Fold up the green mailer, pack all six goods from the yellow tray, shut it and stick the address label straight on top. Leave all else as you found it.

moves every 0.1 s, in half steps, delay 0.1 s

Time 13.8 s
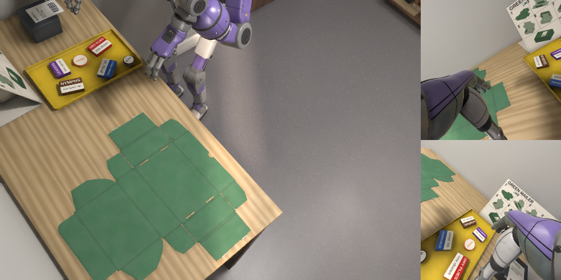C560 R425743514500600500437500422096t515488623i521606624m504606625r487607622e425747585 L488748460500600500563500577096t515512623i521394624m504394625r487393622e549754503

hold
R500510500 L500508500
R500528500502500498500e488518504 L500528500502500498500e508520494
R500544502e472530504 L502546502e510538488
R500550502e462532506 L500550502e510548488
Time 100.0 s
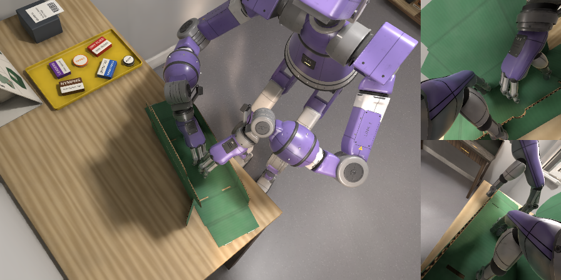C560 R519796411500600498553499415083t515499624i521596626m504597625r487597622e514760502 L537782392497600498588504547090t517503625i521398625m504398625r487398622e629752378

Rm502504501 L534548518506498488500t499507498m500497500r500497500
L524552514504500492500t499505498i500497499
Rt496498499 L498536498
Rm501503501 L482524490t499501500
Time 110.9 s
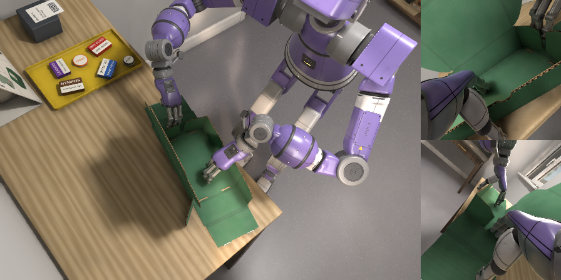C560 R497790439491598483549489413082t515495624i520599625m504584622r488588621e513745535 L541795395502600501587498550096t515507623i521394624m504395626r487393622e632756381

Rt500494499i496505499m502469460r503461450
Rr502484459 Lt501501500m500490499
Lt500500501m500493500
Rm500499494 Lt500499501m500495500
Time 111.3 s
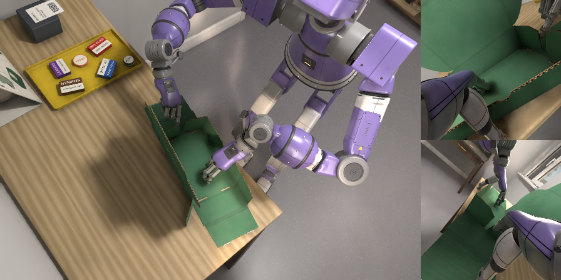C560 R497790439491598483549489413072t515488623i515604624m506544579r490540570e513745535 L541795395502600501587498550096t516509623i521394624m504390624r487393622e633756381

Lm500497501
hold
R498502500502500498500t500503501i500497501 L502520498506500490500m500498501
R496504506502500496500t500509501i500491501 L502518498m500499501
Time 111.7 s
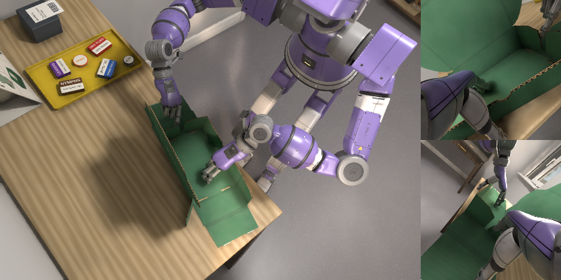C560 R497790439491598483549490413071t515488623i515604624m506544575r490540567e513745535 L541795395502600501587498550096t516507624i521394624m504390625r487393622e632756381

R492504510500500492500t500511501i500488501 L500518498508500488500t500501500m501500501
R492504512500500490500t500511501i500490500 L500516498508500486500
R492504514500500490500t500510497 L502516498508500486500m501501501
R490504514502500492500t500511491i500494490 L502516498510500486500
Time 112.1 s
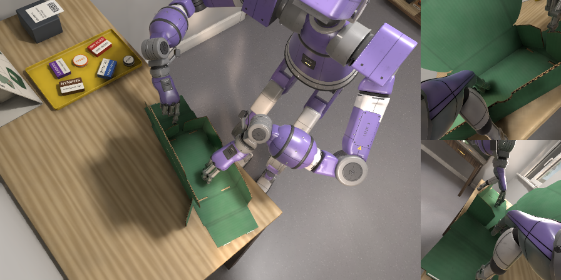C560 R496790442497599483548487413052t515500625i515590626m506544575r490540567e513745536 L541795394505600502587495549096t516509623i521394624m504390625r487393622e631756380

R492504514502500492500t500512485i500490484 L502516498510500486500m500502501
R492504512500500492500t501510489i500491490 L502518500m500502502
R492506514500500490500t500508498i500492498m500500498r500501498 Lm500503502
R492506514502500490500t500502495i500500497m500500499r500500499 Lm500503502
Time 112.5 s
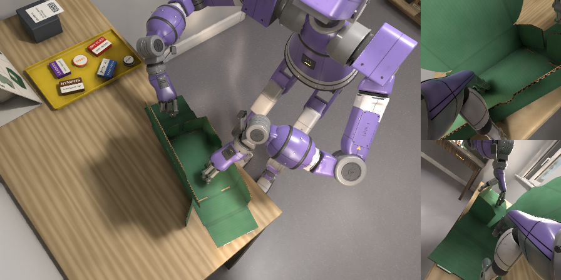C560 R495791445503599484547485413032t516515611i515580613m506544575r490540566e513744537 L541794394507600504587492549096t516509623i521394624m504391625r487393622e630755380

R492506514502498492500i500500493 Lm500504502
R490506516m500500501r500500501
R488510516500500498500i500500497 Lm500504502
R488512518 Lm500505502
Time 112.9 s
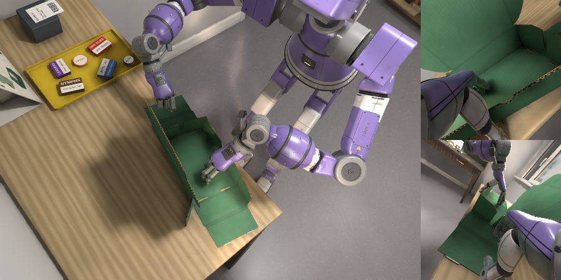C560 R493792449507599485547483414030t516516607i516578607m506544574r490540566e513744537 L541794394507600504587492549096t516509623i521394624m504391625r487393622e630755380

R490512518
R488512518 Lm500506502
R490512516 Lt499499500
R494508508 Lm500506503
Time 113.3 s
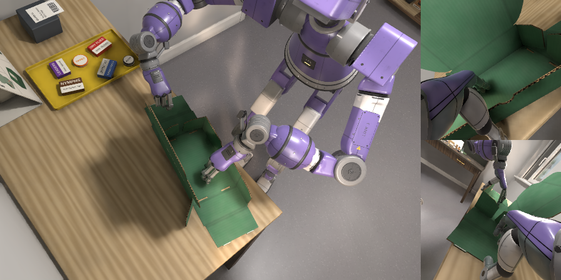C560 R491794453508598484547483413030t516516607i516578607m506544574r490540566e514744539 L541794394507600504587492549096t516509623i521394624m504392625r487393622e630755380

Lm500507503
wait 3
Lm500507503
R500500498
Lm500508502
Lt501500500m500508502
hold
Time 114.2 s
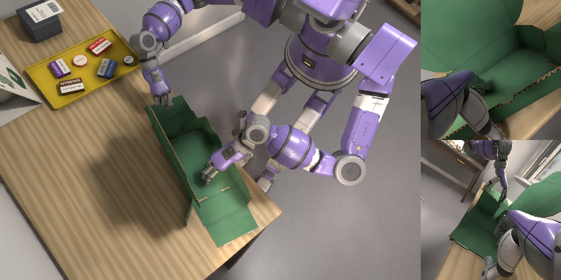C560 R491795453508598485547483413030t516516607i516578607m506544574r490540566e514744539 L540794394507600504587492549096t515508623i521394624m504392625r487393622e630755380

Lm500508502
hold
Lm500509502
hold
hold
hold
Lm500510503
hold
Lt499500500
hold
hold
hold
Lm500511502
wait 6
Lm500511503
Lt501500500
hold
Lm500512503
hold
hold
hold
Lm500512502
Lt499500499
hold
hold
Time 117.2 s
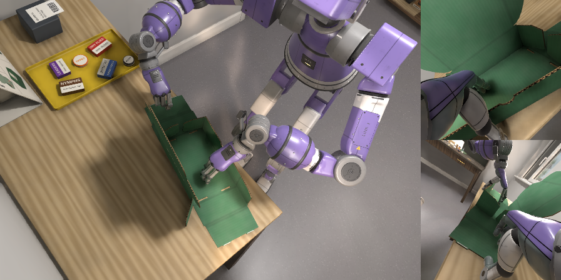C560 R491795453508598485547483413030t516516607i516578607m506544574r490540566e514744539 L540794394507600504587492549096t516508623i521394624m504393625r487393622e630755380

Lt499499501
hold
hold
hold
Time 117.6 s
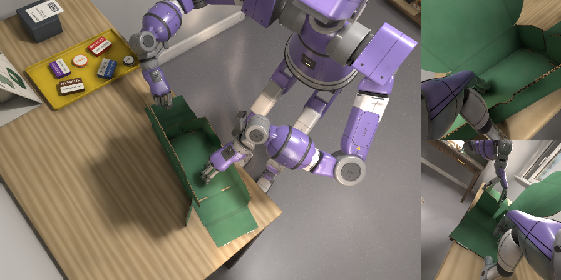C560 R491795453508599485547483413030t516516607i516578607m506544574r490540566e514744539 L540794394507600504587492549096t515508623i521394624m504393625r487393622e630755380

Lt501499500
Lt501500499
hold
Lt501500500
Lm500512503
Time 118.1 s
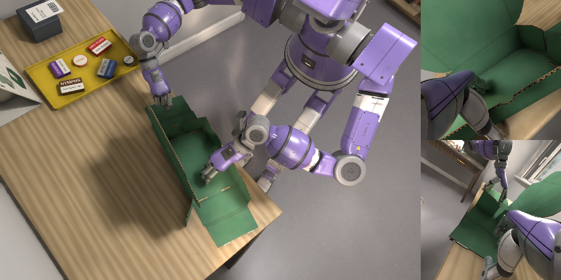C560 R491795453508598485547483413030t516516607i516578607m506544574r490540566e514744539 L540794394507600504587492549096t516508623i521394624m504393625r487393622e630755380

hold
hold
hold
Lt500499500m500513502
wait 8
Lt499499500
hold
hold
hold
hold
hold
hold
Lt501500500
hold
Lt501500501
hold
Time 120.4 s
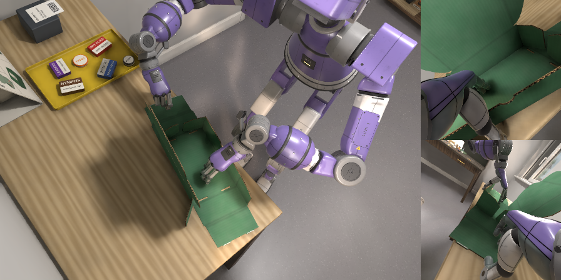C560 R491795453508599485547483413030t516516607i516578607m506544574r490540566e514744539 L540794394507600504587492549096t516507623i521394624m504394625r487393622e630755380

hold
hold
Lt500499500
hold
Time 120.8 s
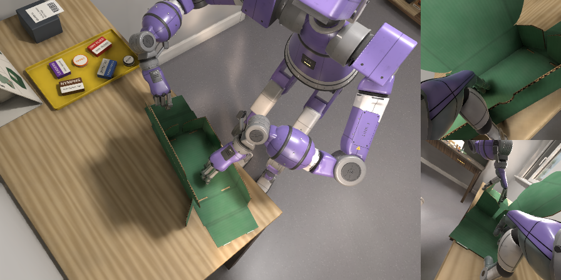C560 R491795453508599485547483413030t516516607i516578607m506544574r490540566e514744539 L540794394507600504587492549096t516508624i521394624m504394625r487393622e630755380

Lt500500499
hold
hold
hold
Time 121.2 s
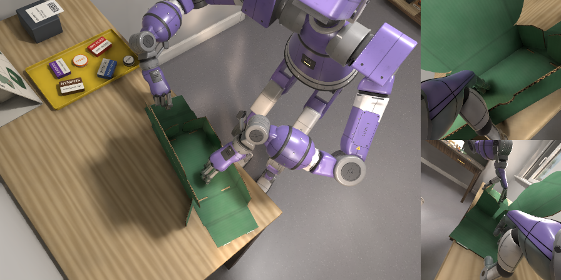C560 R491795453508598485547483413030t516516607i516578607m506544574r490540566e514744539 L540794394507600504587492549096t516508623i521394624m504394625r487393622e630755380

hold
hold
Lm500512503
hold
hold
Lt499500500
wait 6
Lt501500500
R500506498 Lm500513502
R500518498
R498524496
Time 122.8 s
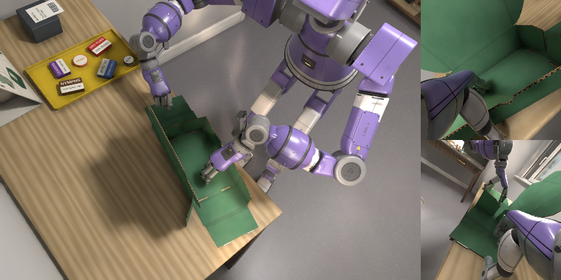C560 R491796453508598485547483413030t516516607i516578607m506544574r490540566e514744539 L540794394507600504587492549096t516508622i521394624m504393625r487393622e630755380

R498520496
R500512496
R504506494
R506502488 Lm500512502
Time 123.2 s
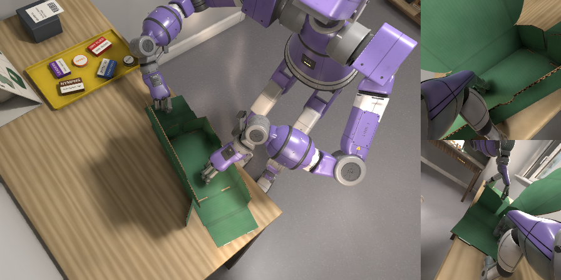C560 R491799453508599485547483413030t516516607i516578607m506544574r490540566e515746538 L540794394507600504587492549096t516508622i521394624m504394625r487393622e630755380

R510500482
R508500482
R504500488
R504496492498500498500
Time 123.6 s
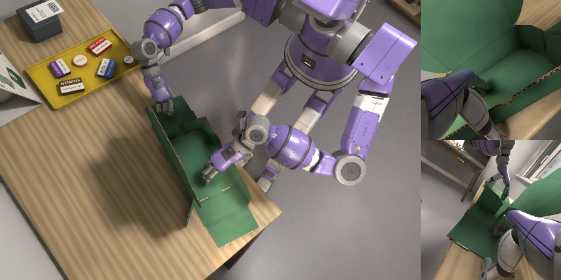C560 R492799450507599485547483413032t516514608i516578607m506544574r490540566e515747536 L540794394507600504587492549096t516508622i521394624m503395625r487393622e630755380

R504482494492500494500
R504472494488500492500t500503499 Lm501509503
R504468492486500492500t500504498
R506464488484500492500 Lm502506503
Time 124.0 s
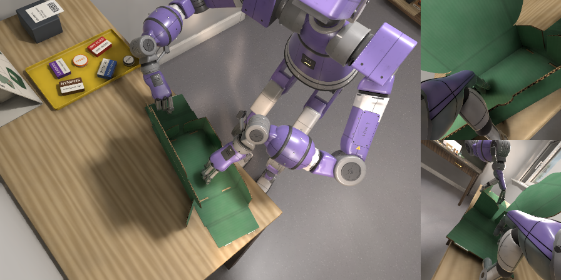C560 R493795450511597479546476414033t516513608i516578607m506544574r490540566e515747537 L540794394507600504587492549096t516508622i521394624m503397625r487393622e630755380

R508464484484500490500t499505498 Lt499500500
R510464480482500490500t499505498 Lm502505502
R512466476482500490500 Lm502504502
R514472474482500490500
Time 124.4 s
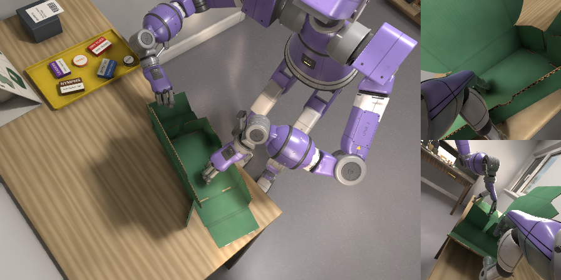C560 R494786447517593467544463418030t516516607i516578607m506544574r490540566e517748538 L541794394507600504586492550096t515508622i521394624m503397626r487393622e630755380

R512478476484500490500 Lm502503502
R508486482488498492500 Lm502502502
R502494490t500498500
Rt500497501 Lt501500500m502501501
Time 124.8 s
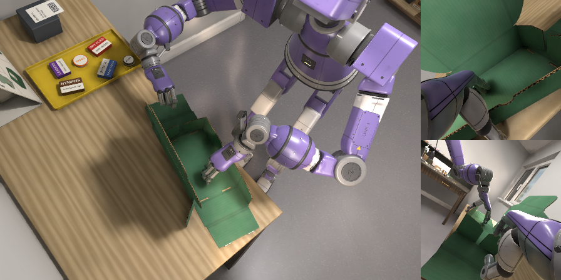C560 R497782442522588459542453422027t516519606i516578607m506544574r490540566e518751536 L541794394507600504586492550096t515508622i521394624m504397626r487393622e630755380

Lm502500501
hold
Lm502500501
Lm502499501
R498502500
Lm502498502
hold
Lm502498502
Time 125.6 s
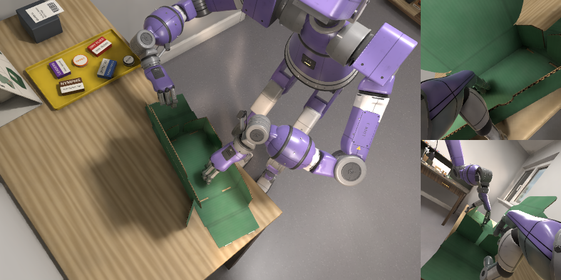C560 R497782442522588459542453423030t515516607i516578607m506544574r490540566e518751536 L541794394507600504586492550096t516508622i521394624m504396626r487393622e630755380

Lm502497501
hold
Lm502496501
hold
Lm502496500
Lm502495500
hold
Lm502495501
hold
Lm502494501
hold
hold
Lm502493500
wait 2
Lm502493500
Lm502492500
hold
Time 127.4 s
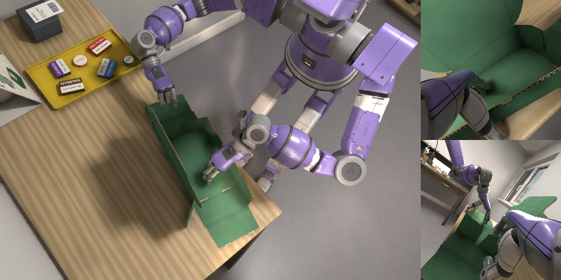C560 R497782442522588459542453423030t515516607i516578607m506544574r490540566e518751536 L541794394507600504586492550096t516508622i521394624m504395625r487393622e630755380

hold
hold
Lm502492499
Lm502491499
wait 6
Lm502491500
hold
hold
hold
Lm502490499
Rt501499501i500501502
Rt502496507i500506509m500500509r500499504
Rt504488514i501516516m498512532r500499521
Rt499479515i503523514m498541547r498523548
